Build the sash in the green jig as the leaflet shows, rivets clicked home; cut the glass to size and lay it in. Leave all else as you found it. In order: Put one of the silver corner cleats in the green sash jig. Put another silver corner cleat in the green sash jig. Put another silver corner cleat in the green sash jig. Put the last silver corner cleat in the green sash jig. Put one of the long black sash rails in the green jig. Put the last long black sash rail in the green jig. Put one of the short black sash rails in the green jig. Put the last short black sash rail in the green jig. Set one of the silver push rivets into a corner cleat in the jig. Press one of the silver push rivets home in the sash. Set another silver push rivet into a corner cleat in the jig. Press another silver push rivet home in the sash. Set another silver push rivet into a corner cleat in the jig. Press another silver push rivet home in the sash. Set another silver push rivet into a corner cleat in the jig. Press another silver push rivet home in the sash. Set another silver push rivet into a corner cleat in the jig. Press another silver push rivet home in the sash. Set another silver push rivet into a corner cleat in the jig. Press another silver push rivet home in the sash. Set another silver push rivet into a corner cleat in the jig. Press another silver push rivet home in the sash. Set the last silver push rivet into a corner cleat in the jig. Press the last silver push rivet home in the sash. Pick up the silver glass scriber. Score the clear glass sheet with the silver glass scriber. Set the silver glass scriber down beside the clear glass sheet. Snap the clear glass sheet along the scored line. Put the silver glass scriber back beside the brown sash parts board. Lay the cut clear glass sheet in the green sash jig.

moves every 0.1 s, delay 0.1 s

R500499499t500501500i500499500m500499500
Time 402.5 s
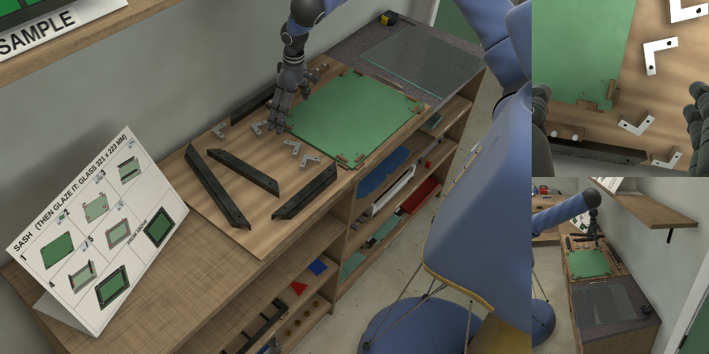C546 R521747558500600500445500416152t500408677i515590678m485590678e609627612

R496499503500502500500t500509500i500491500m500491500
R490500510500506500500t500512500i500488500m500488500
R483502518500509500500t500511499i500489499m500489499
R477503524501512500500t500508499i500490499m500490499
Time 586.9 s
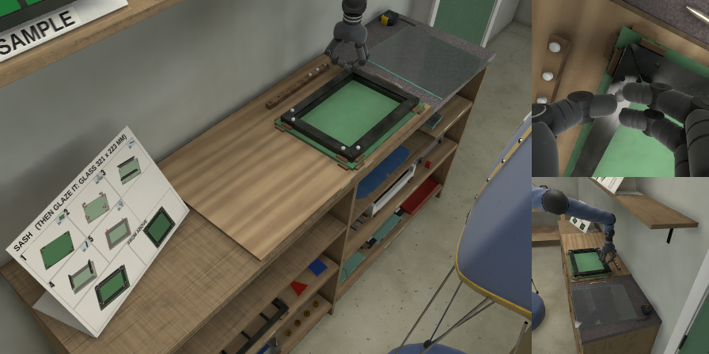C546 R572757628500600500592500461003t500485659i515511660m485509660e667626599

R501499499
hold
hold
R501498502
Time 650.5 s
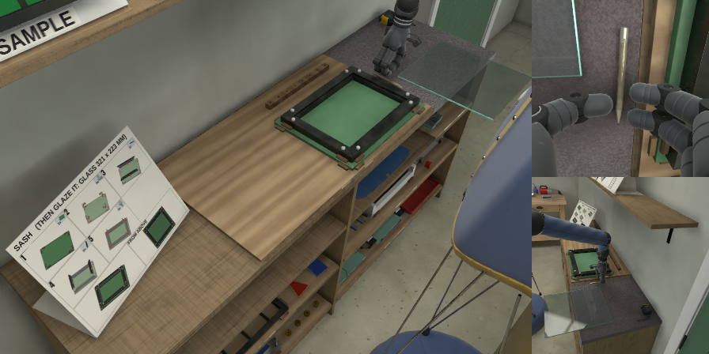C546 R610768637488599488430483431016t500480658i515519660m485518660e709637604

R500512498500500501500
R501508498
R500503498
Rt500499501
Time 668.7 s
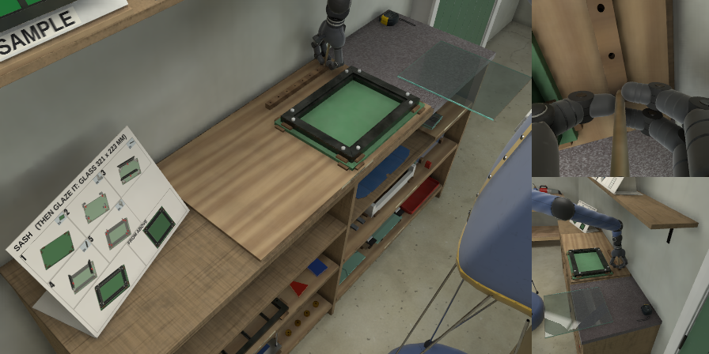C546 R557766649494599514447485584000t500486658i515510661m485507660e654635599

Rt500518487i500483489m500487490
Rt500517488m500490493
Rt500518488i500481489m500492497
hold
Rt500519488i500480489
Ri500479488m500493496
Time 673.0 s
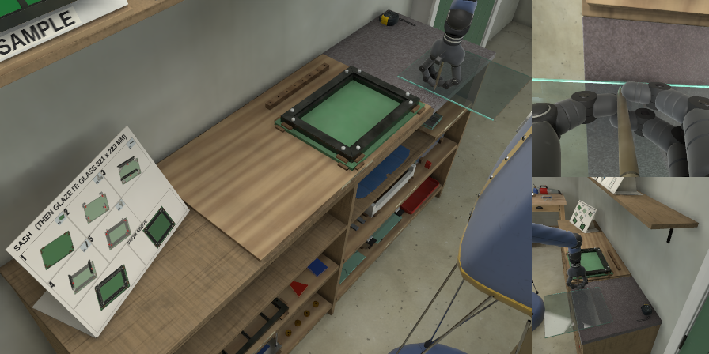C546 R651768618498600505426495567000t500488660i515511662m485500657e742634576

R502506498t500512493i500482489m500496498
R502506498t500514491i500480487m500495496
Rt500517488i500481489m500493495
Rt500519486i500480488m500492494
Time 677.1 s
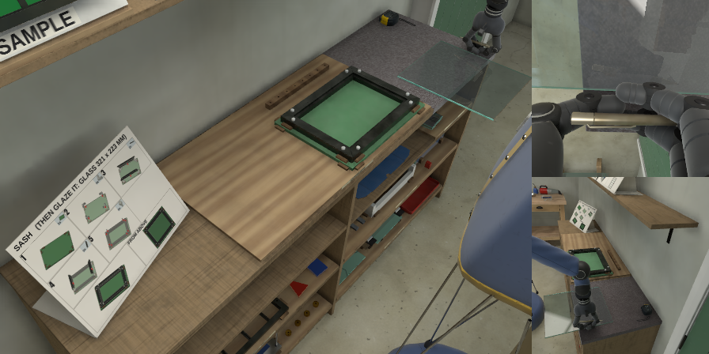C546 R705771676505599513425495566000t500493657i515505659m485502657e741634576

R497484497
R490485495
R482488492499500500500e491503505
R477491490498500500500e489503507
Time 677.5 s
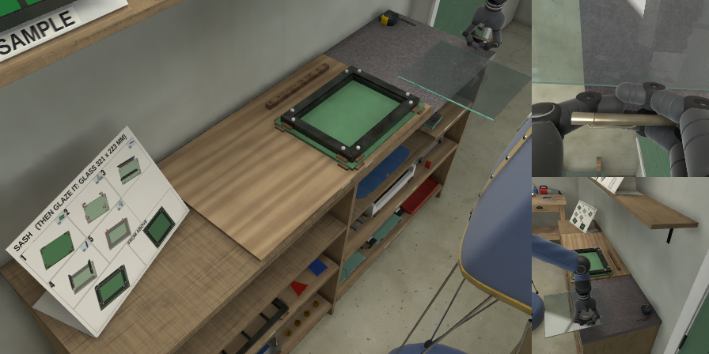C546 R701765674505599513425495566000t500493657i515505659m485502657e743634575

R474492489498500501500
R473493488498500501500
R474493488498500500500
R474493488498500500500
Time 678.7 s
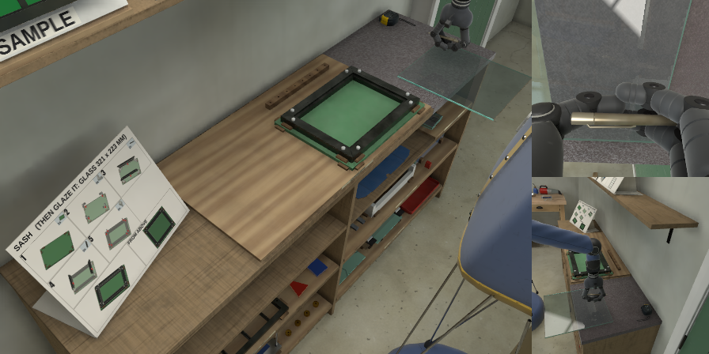C546 R667758661502600506425498566000t500493657i515505659m485502657e734633581

R474493488498500501500
R474493488498500501500
R474493489498500501500
R474493489498500500500
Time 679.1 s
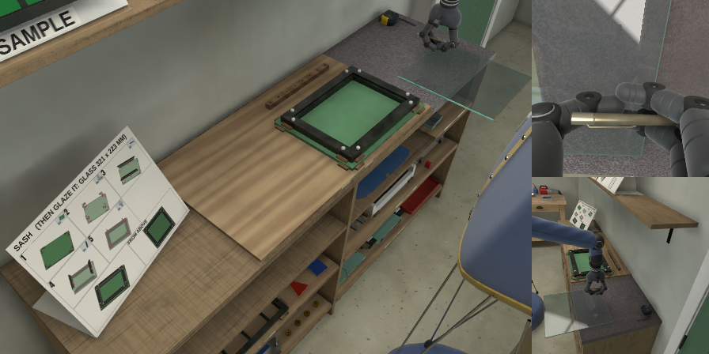C546 R655756657501600503425499567000t500493657i515505659m485502657e729632583

R475494488498500500500e481496510
R481495490498500501500e486496507
R487495493e490498505
R495497496e493501503
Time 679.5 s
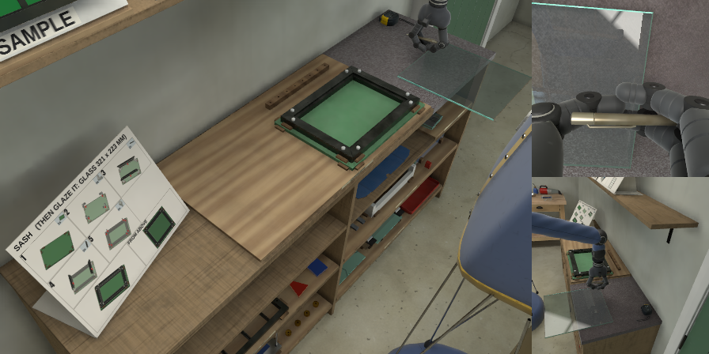C546 R645755653500600500425500567000t500493657i515505659m485502657e723631587

Re495501503
R500498499
hold
R499498499
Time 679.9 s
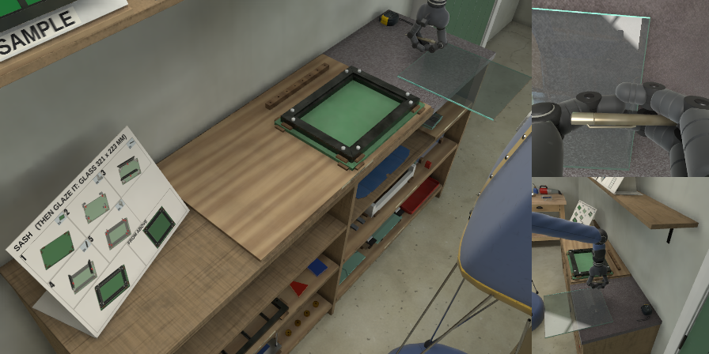C546 R644754653500600500425500567000t500493657i515505659m485502657e722631587

R492501504
R483504509
R478506512
R477506513e466497513
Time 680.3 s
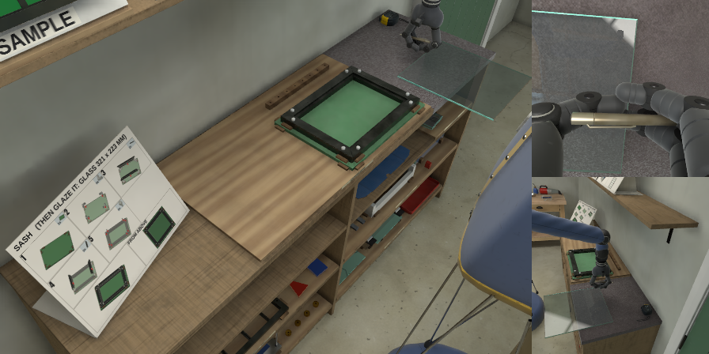C546 R638757657500600500425500567000t500493657i515505659m485502657e714631590

R477506514
R477505514t500502498
R478507513t500503498i500497498m500499500
R476507513t500504498i500496498
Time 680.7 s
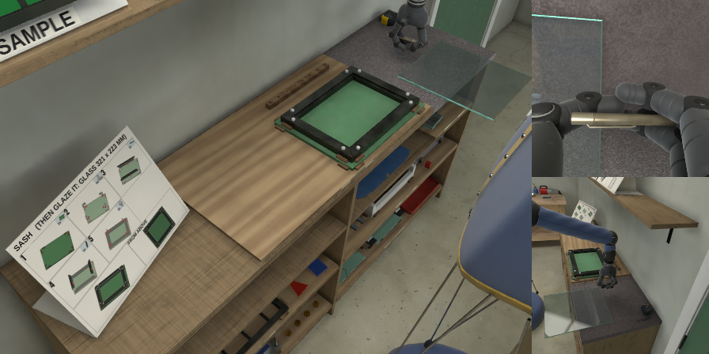C546 R629760663500600499425501567000t500494657i515505659m485502657e704630594

R478508512t500503498i500497498
R480510511t500501499i500499499m500501501
R488514507
R494517502e480507503
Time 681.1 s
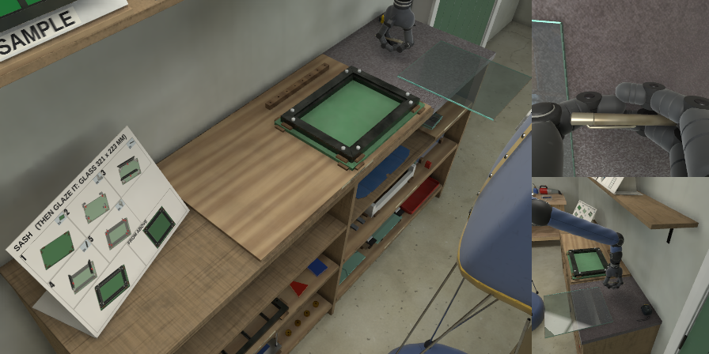C546 R620765669500600499425501567000t500494657i515505659m485502657e690632597

R500517499t500503498i500497498m500499500
R500514499t500504498i500496498
R501511498
R501507498t500501499i500499499m500501501
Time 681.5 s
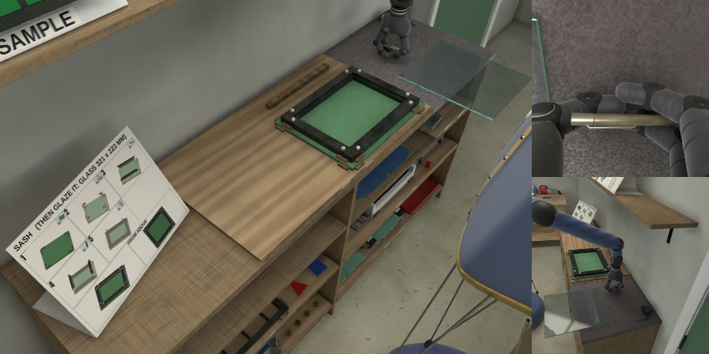C546 R619773669500600500425500567000t500494657i515504659m485502657e685635598

R500502498
Rt500500499
Rt500502499
Ri500498499m500500501
hold
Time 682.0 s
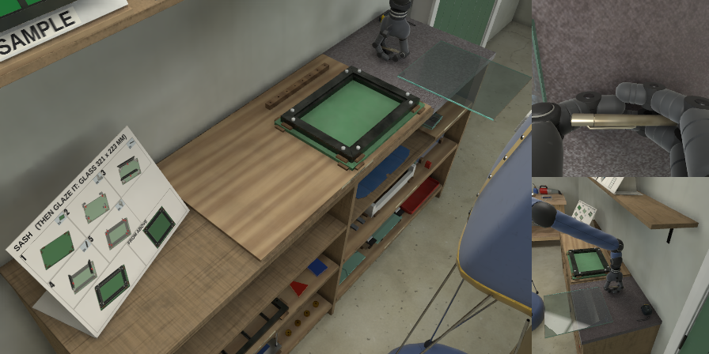C546 R619775669500600500425500567000t500494657i515505659m485503658e684636598

hold
R501498499t500501499i500499499m500501501
hold
R501498498
hold
Ri500498499
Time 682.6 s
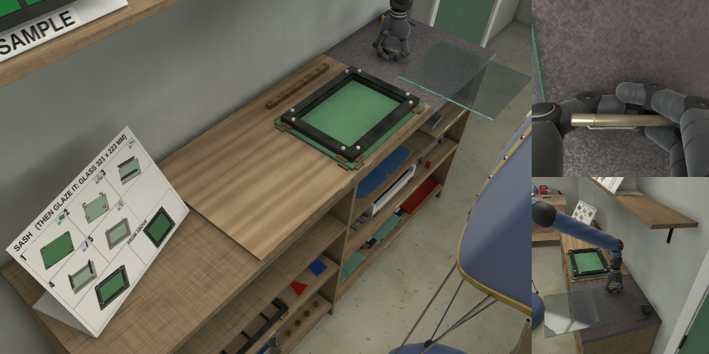C546 R619775669500600500425500567000t500493657i515505659m485503658e685636598

hold
Rt500499499i500501499m500503501
Rt500488501i500512501m500514503
Rt500478503i500522501m500526503
Rt500475502i500525501m500522501
Ri500522500m500519500
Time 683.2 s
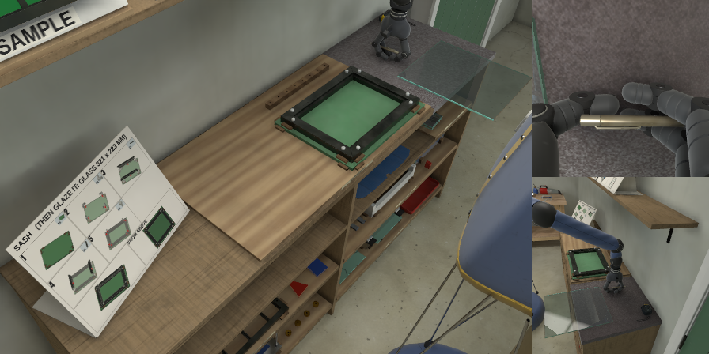C546 R619775669500600500425500567010t500483659i515515660m485515660e685636598

Rt500491499i500516499m500516499
Ri500511499m500513499
Ri500506499m500509499
Ri500502500m500504500
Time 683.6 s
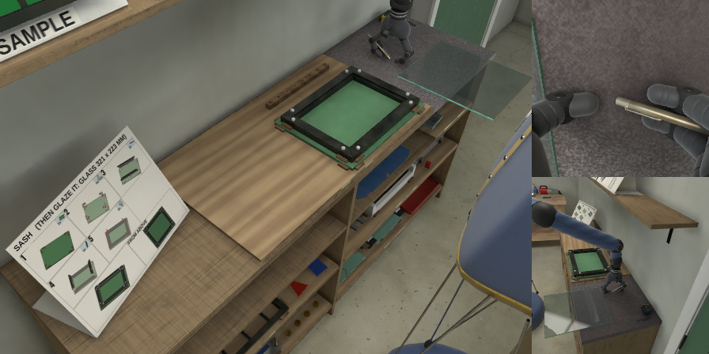C546 R619775669500600500425500567051t500465659i515540659m485538659e685636598

Ri500499500m500501500
Ri500497500m500498500
Ri500495500m500497500
Ri500495501m500496501
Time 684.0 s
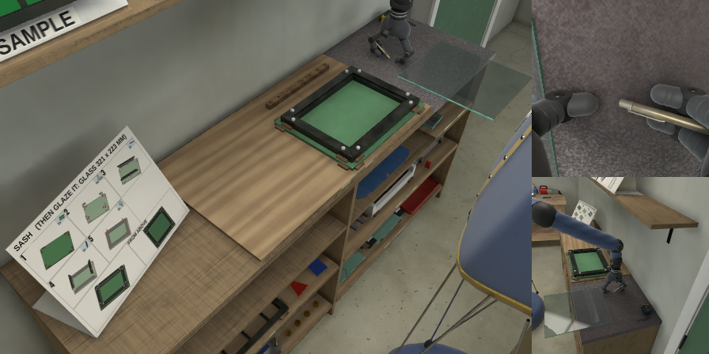C546 R619775669500600500425500567053t500465659i515540659m485540659e685636598

Ri500495501m500496501
Ri500496501m500497501
Ri500496500m500497500
hold
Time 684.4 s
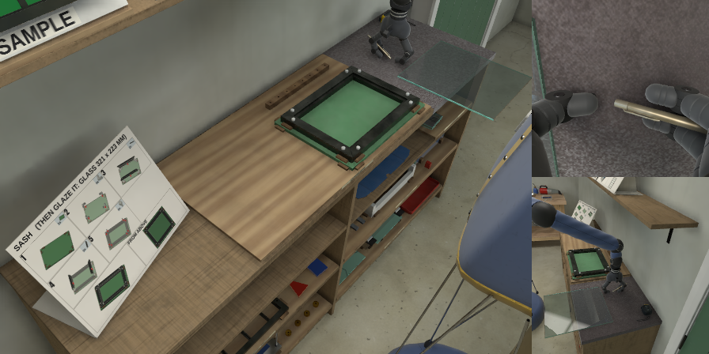C546 R619775669500600500425500567047t500465659i515534660m485535660e685636598

Rm500498500
hold
R501497499t500496506i500510513m500510513
R500495499t500487516i500515519m500515519
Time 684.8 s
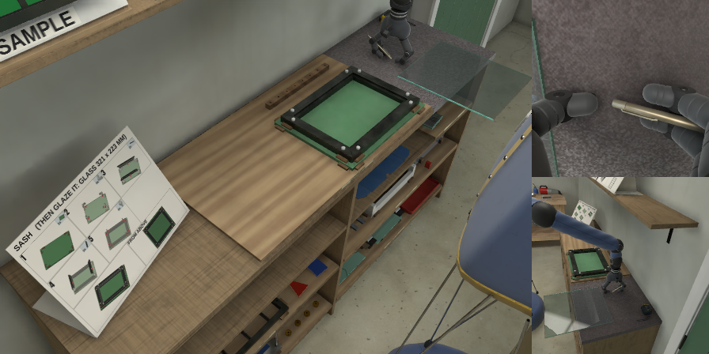C546 R619775669500600500425500567045t500465659i515532660m485533660e685636598

R500494499t500475516i500530518m500530518
R500499499t500480510i500533512m500532512
R499503501t500485504i500534505m500534505
R499504502t500491500i500527500m500526500
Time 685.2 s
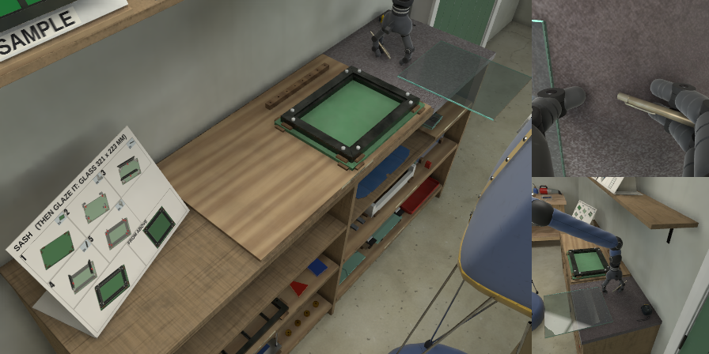C546 R619770669499600501425498567082t500445675i515549679m485550680e687635597

R499503500t500482500i500508498m500506498
R501500498t500494499i500498497m500499497
R501497498t500504500i500495498m500495498
R500494498i500493499m500492499
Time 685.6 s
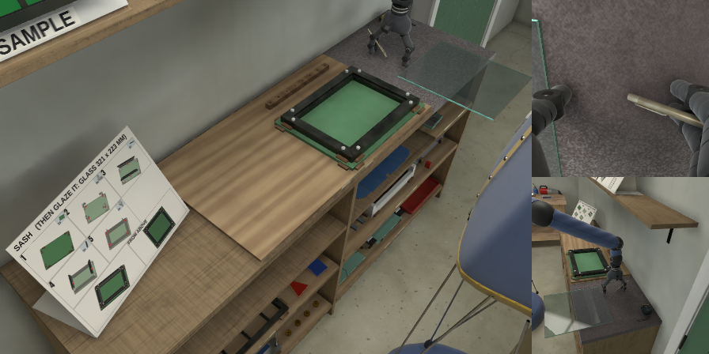C546 R619771670499600501425498567115t500431676i515567679m485569679e687635597

R499492498m500496500
R499491499t500501500i500497500m500496500
R500492499m500497500
R501493499t500498500i500498500m500498500
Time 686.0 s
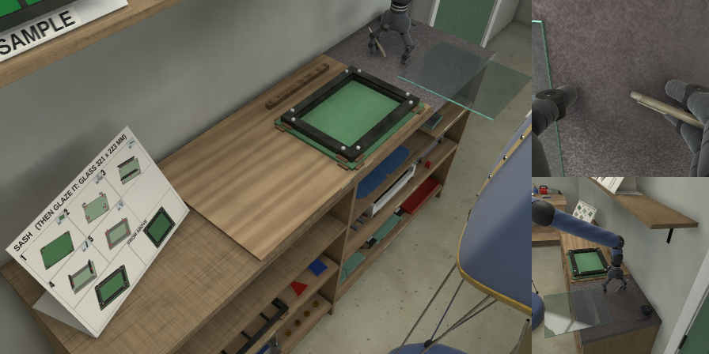C546 R618768670500600500425500567102t500437676i515561678m485563678e686634597

R501495499t500513500i500488500m500488500
Rt500525499i500480499m500480499
Rt500499500i500503500m500501500
Ri500511500m500510500
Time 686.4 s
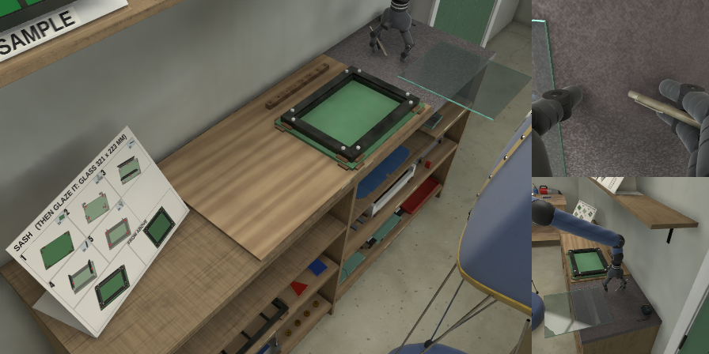C546 R618767670500600500425500567072t500453676i515547678m485549678e686633597

Ri500516500m500515500
Ri500510499m500509499
Ri500507499m500505499
Ri500504500
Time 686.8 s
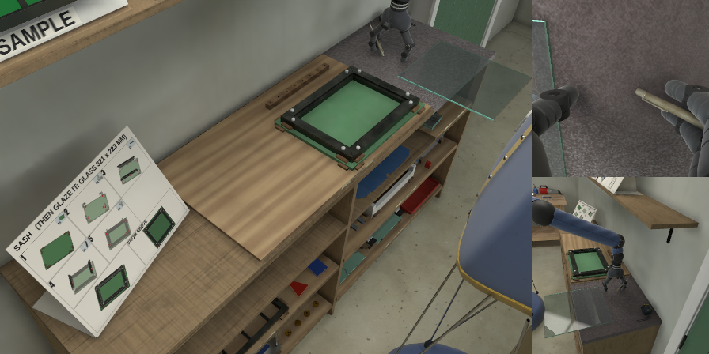C546 R618767670500600500425500567102t500439677i515563678m485563678e686633597

Ri500501500
Ri500499500m500499500
R498497500i500497500m500498500
R496497502i500497500m500497500
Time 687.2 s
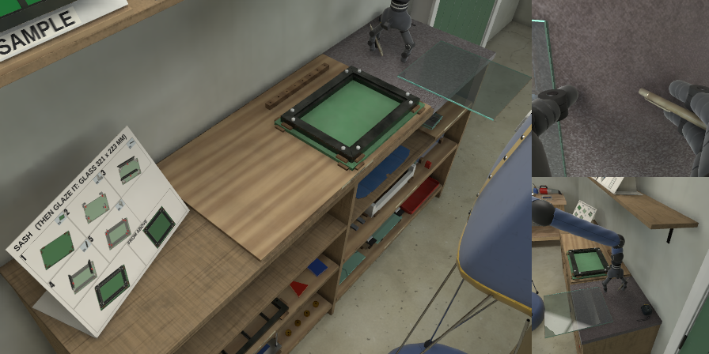C546 R618767670500600500425500567104t500439677i515565678m485565677e686633598

R494497503i500497501m500496501
R493497504i500497501
R493496505i500497501m500497501
R493496504
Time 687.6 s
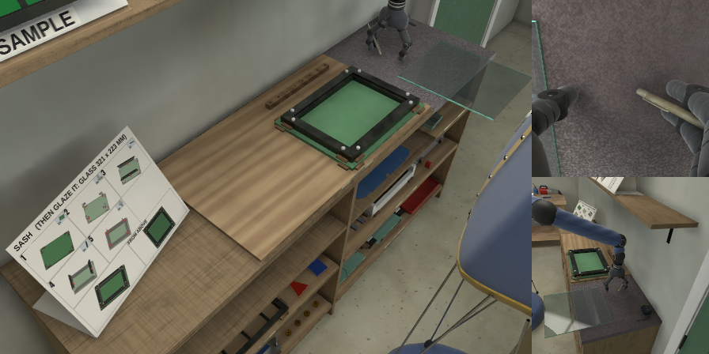C546 R616767672500600500425500567101t500438677i515562678m485562678e683634598

R494497504i500498500
R495497504m500499500
R494496504
R493496505i500500499e480502501
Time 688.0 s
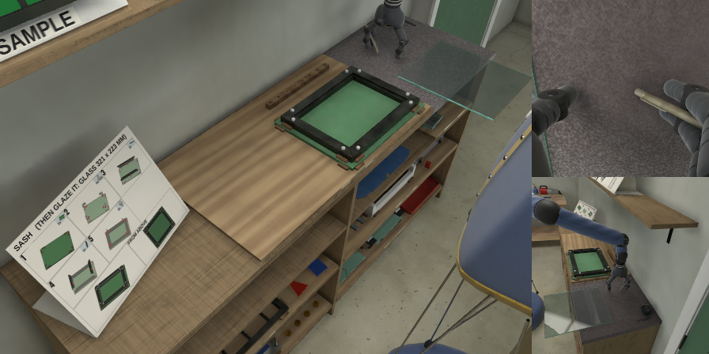C546 R613766675500600500425500567099t500438677i515560679m485560679e678634598

R493497504e479502502
R493496504m500500499
R494497504
R495497503i500501500
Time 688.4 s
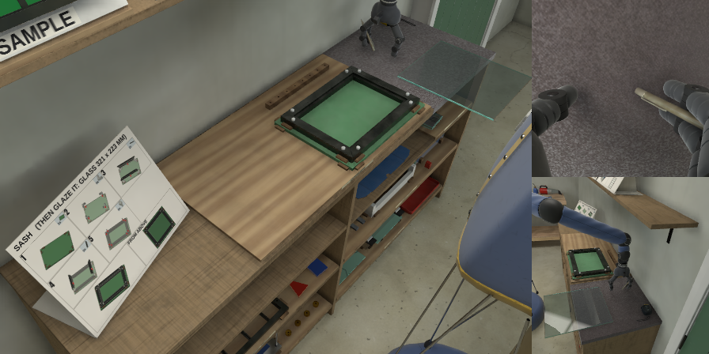C546 R609766678500600500425500567099t500438677i515559678m485559678e672634599

R497497502m500501500
R498497500
Ri500501500
hold
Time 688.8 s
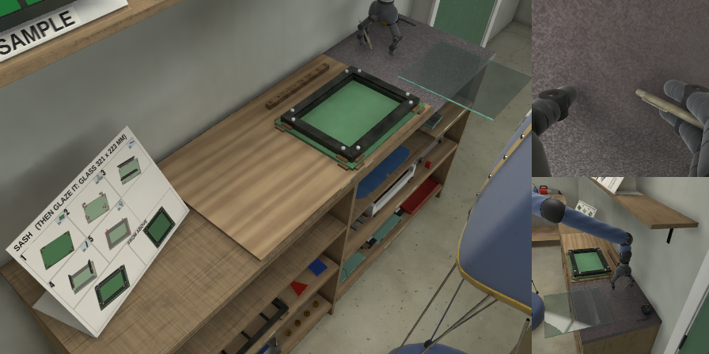C546 R608765679500600500425500567099t500438677i515560678m485560678e670634599

Rm500501500
R503498494501500499500
R508498487503500498500
R512498481505500496500i500501501
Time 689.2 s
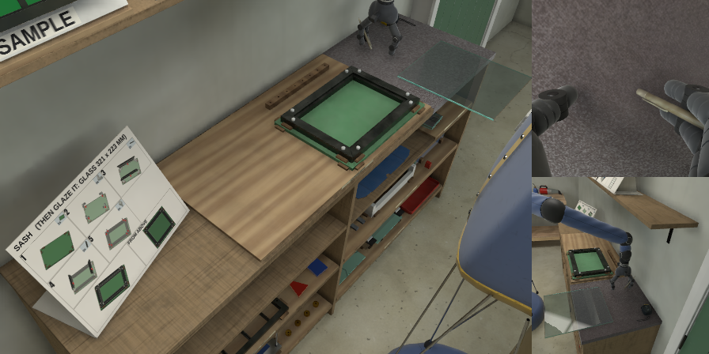C546 R609765678501600501425500567100t500438677i515561678m485561678e674633599

R514499479505500496500
R513499478505500496500
R513499479505500495500i500499500m500500501
R512499479505500495500
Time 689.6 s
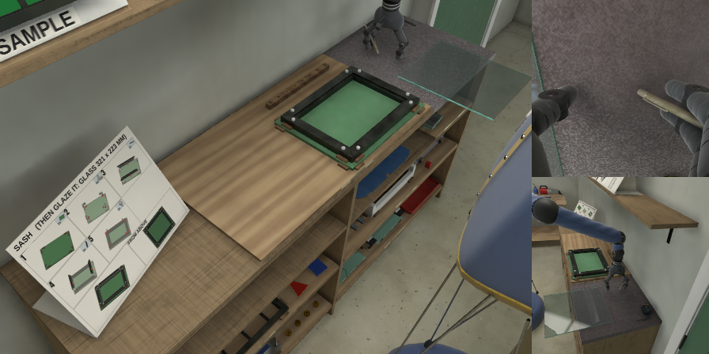C546 R614766670507599508425500567100t500438677i515562679m485561678e682632598

R512500479505500496500
R509502484503500497500e503500500
R503504493501500498500i500499500e492501501
R498505500e487504502
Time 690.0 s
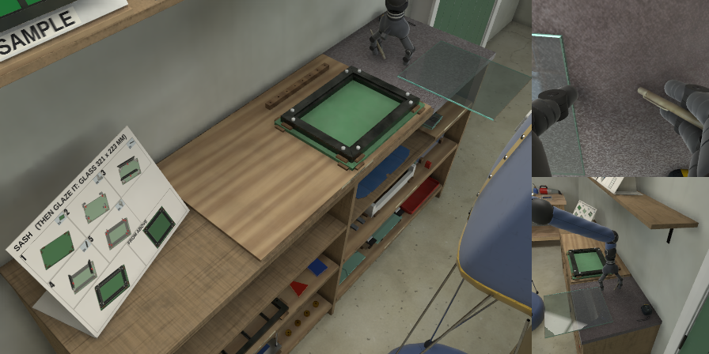C546 R619767663513598515425500566100t500438677i515561678m485561679e688631597

R496505502m500500499e486504502
R496504501
R498503501i500500499m500500499
R500502500
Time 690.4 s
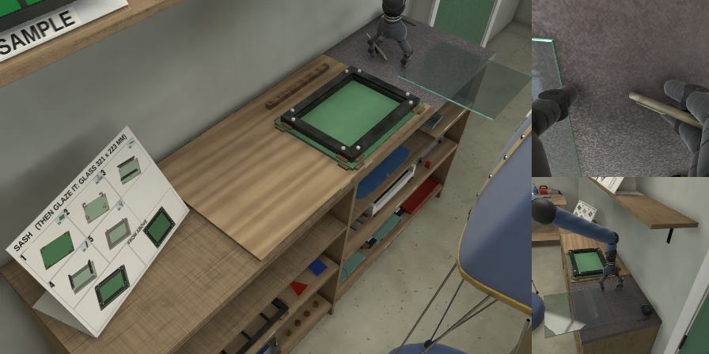C546 R617770664513598515425500567099t500438677i515559678m485560678e685632598

hold
hold
R501501499500500499500t500504500i500494501m500495500
Rt500512500i500486499m500487501
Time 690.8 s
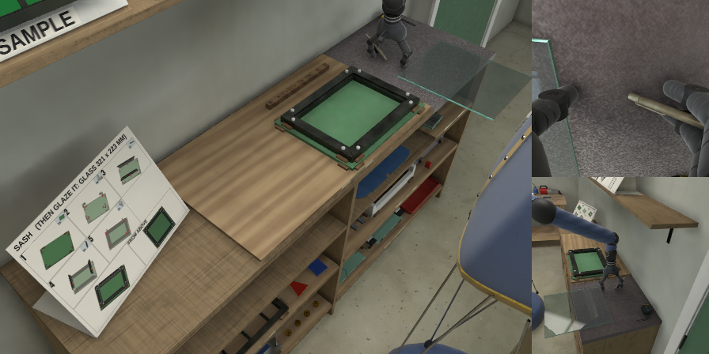C546 R617770664513598516425499566098t500439677i515558677m485560678e685632598

Ri500486498m500487500
Rt500508500i500487496m500488496
Rt500508494i500489492m500489489
Rt500510490m500494493
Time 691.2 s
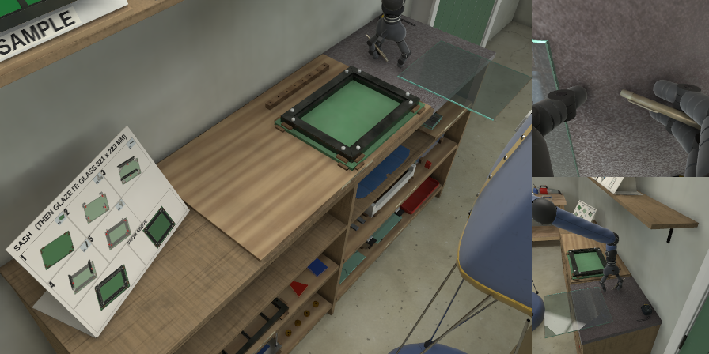C546 R617770664513598515425500567073t500450676i515545674m485545675e684632598

Rt500506493i500496495m500497494
Rt500503498i500499500m500500499
Rt500500502i500499500m500499499
Rm500499500
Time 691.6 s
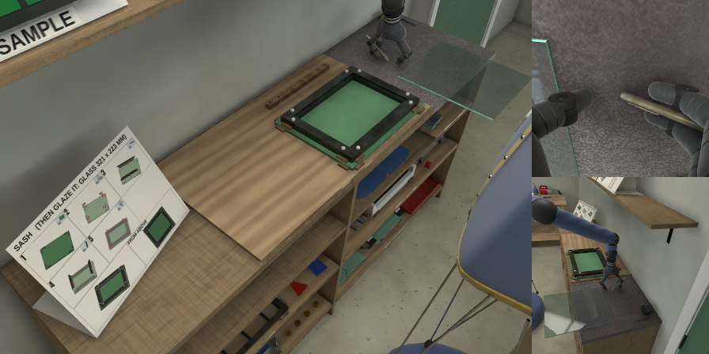C546 R617771664514598515425500567059t500458669i515540669m485540668e684633598

Rt500500501i500498498m500499499
R500498499t500501499m500499499
Rt500500497i500500499m500501499
Ri500501500
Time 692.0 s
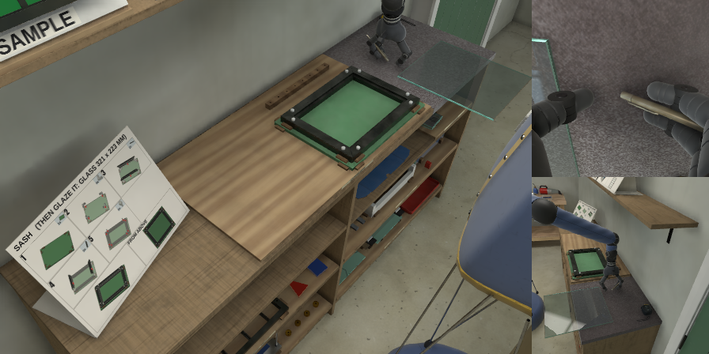C546 R617771664514598515425500567057t500459669i515538667m485538667e684633598

Ri500502501
Rt500500498
Rm500501500
R500498498500500497500
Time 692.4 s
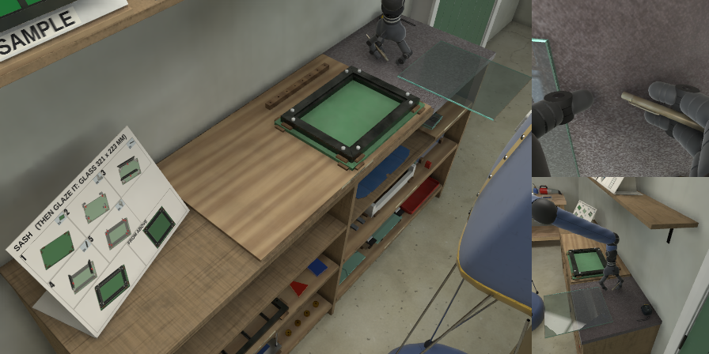C546 R617771664514598515425500566059t500459666i515540668m485539667e684632598

R499498498500501494500
R497498499501501493500
R498498499501501493500
R499499498500501494500
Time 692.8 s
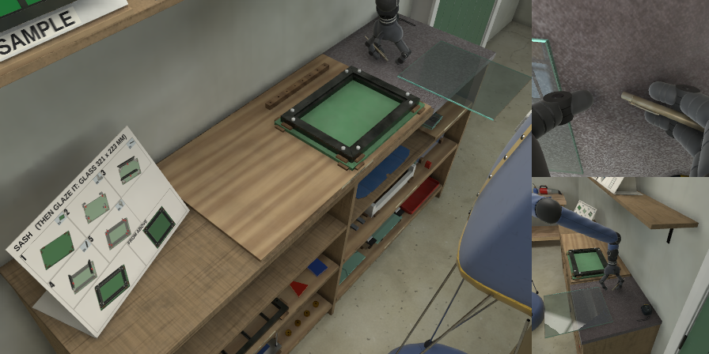C546 R616771664523596515426507567059t500459666i515540668m485540667e675633599

R500501498500501496500i500499499
R501502498501501498500m500501501
R503502496
R505502494m500500501
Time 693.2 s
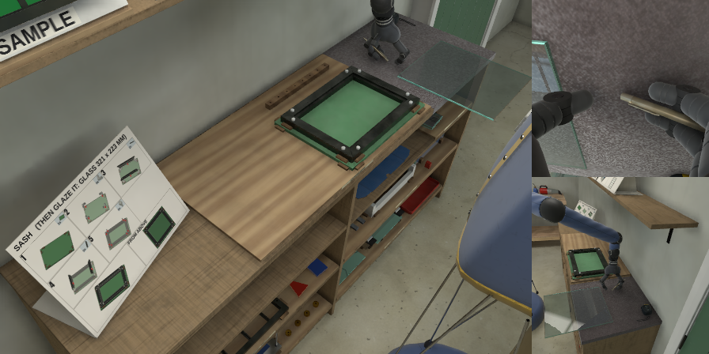C546 R617771664526595516428509569059t500459666i515540666m485541668e672634599

R507502493i500499501
R508501493i500499502m500499500
R508501493
R507501494
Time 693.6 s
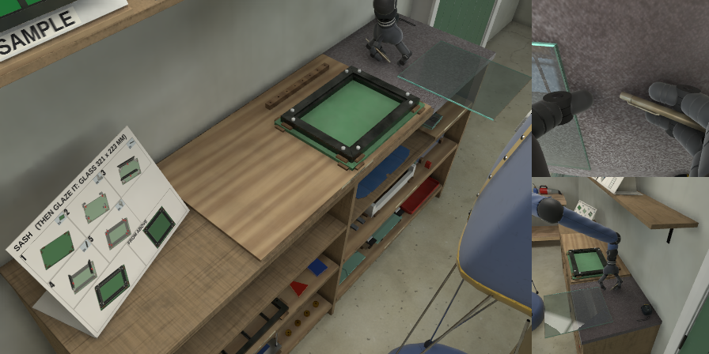C546 R619771662526595516428508568059t500459666i515540666m485540668e675633599

R507502494i500499502m500499499
hold
Ri500498502m500499499
Ri500498503m500499500
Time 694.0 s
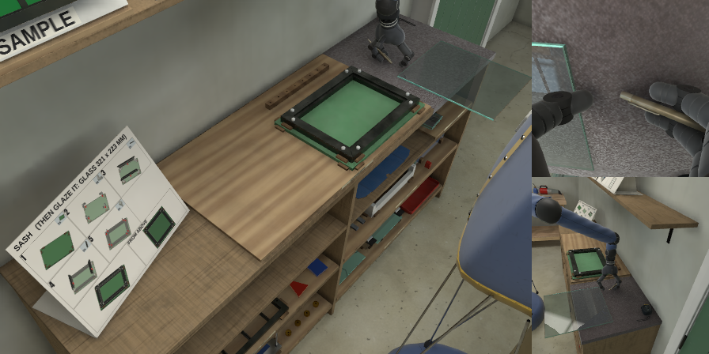C546 R620771661526595516428508569059t500459666i515540667m485540667e677633599

hold
hold
R504503499498500499500
R505503500497500500500
R506503501497500500500
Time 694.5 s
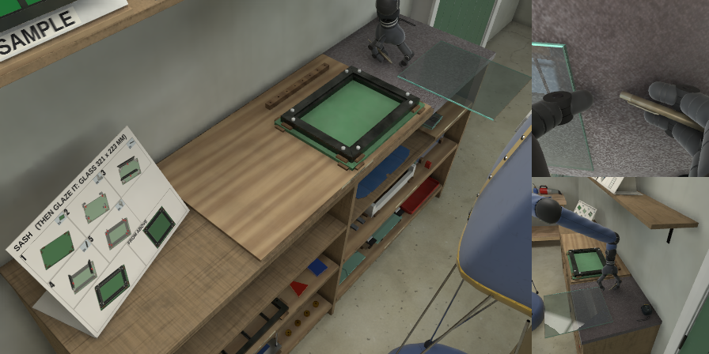C546 R620771661525596515428508568058t500459666i515540667m485539667e677633599

R506503502497500500500
R506503502497500500500m500501500
R505503502497500500500
R505503502497500501500i500502502
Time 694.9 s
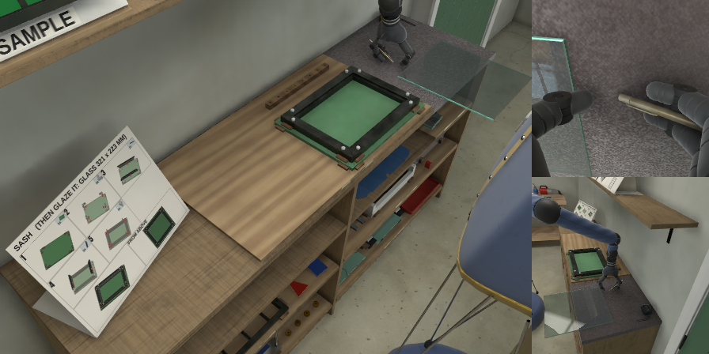C546 R621771662522597511427509568057t500459666i515537667m485538667e679634598

R505503502498500501500
R506503501498500500500i500504502m500501500
R505503501498500500500i500505502
R504502501498501500500i500506503
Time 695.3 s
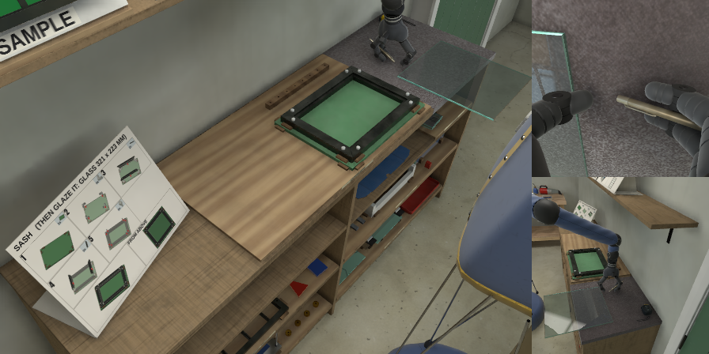C546 R621772663519598508426509567057t500459666i515536667m485539667e680634598

Ri500507503
hold
Ri500508503
Rt500499504i500513509m500505506
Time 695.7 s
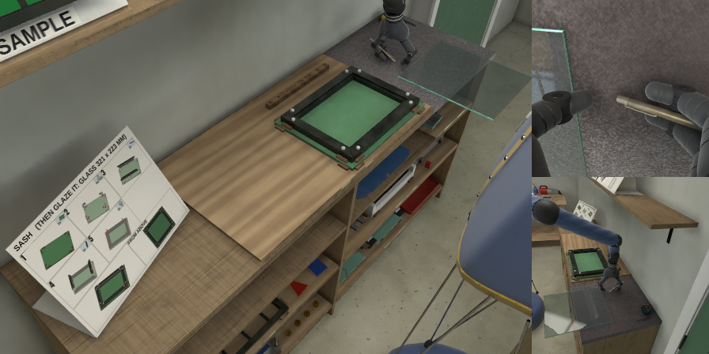C546 R622772663518598506427509567057t500459666i515536667m485540667e680634598

R501501498502500497500t500491511i500522514m500513512
R501500498503500495500t500482510i500536513m500524511
R500502498503501494500i500540510m500522507
R500506499503501494500i500540504m500516502e478502502
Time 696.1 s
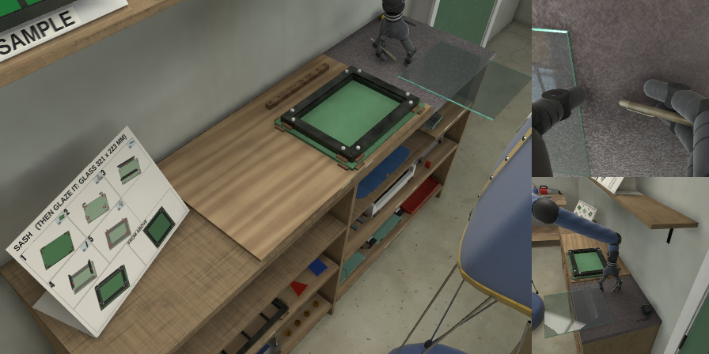C546 R622769663521597509427509567080t500445676i515537676m485558679e680633598

R499507500503501494500i500543501
R498507500503501493500t500498500i500546499m500497499
R498507499502501492500i500546497m500492498
R498506498502501493500i500547496m500492498
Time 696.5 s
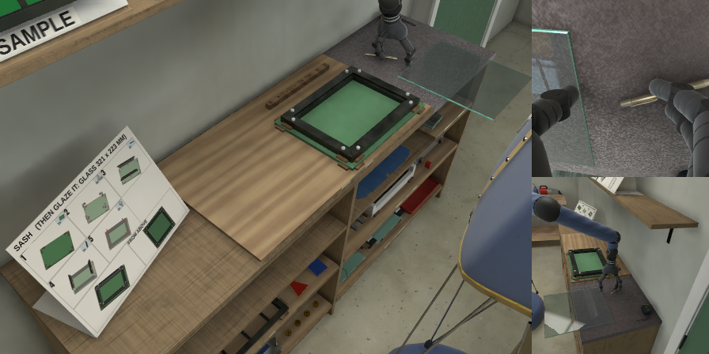C546 R621768662527595515428510569094t500439677i515547679m485564680e676632599

R498507499502500493500i500545494
R499507500i500537493
R499507500499500495500
R499506501i500515497
